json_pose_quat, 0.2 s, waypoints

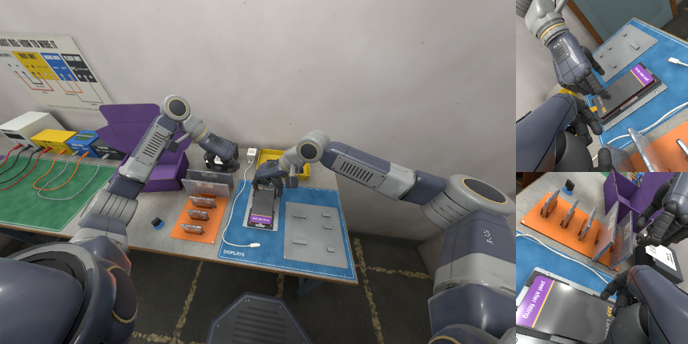R 462 34 71, -4 -3 -100, 20 98 -4, 44, tips 15 5 125, 15 83 126, 6 43 74, -10 40 66, -22 39 60. L 490 183 118, 0 0 -100, 2 100 0, 9, tips 17 -30 106, 17 -64 108, 6 -44 74, -10 -40 66, -21 -39 59. Base. Camera 112 13 554, 66 10 -74, 15 -99 0
{"right": {"position": [0.462, 0.034, 0.071], "rotation": [0.018, -0.103, -0.994, 0.017], "gripper": 0.044, "thumb": [0.015, 0.005, 0.125], "index": [0.015, 0.083, 0.126], "middle": [0.006, 0.043, 0.074], "ring": [-0.010, 0.040, 0.066], "little": [-0.022, 0.039, 0.060]}, "left": {"position": [0.490, 0.183, 0.118], "rotation": [0.001, 0.008, 1.000, 0.002], "gripper": 0.009, "thumb": [0.017, -0.030, 0.106], "index": [0.017, -0.064, 0.108], "middle": [0.006, -0.044, 0.074], "ring": [-0.010, -0.040, 0.066], "little": [-0.021, -0.039, 0.059]}, "base": [0.000, 0.000, 0.000]}

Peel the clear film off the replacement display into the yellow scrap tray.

{"right": {"position": [0.471, 0.035, 0.072], "rotation": [0.029, -0.181, -0.983, 0.033], "gripper": 0.028, "thumb": [0.015, 0.016, 0.125], "index": [0.015, 0.072, 0.126]}, "left": {"middle": [0.006, -0.044, 0.075]}}
